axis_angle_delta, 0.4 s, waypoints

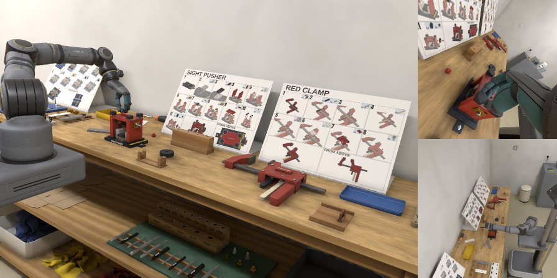R 494 98 115, 1 -1 -100, -10 -99 1, 5, tips 1 34 101, 20 53 105, 5 49 104. Base. Camera -444 -924 422, 80 53 -28, 57 -82 7

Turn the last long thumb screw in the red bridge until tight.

position: 0.4 0.1 -0.1; rotation: 0.83 0.49 0.28 0.7; gripper: 3.4; thumb: 1.3 -1.9 0.3; index: 0.1 1.0 0.0; middle: 0.1 1.4 0.1
base: 0.0 0.1 0.0
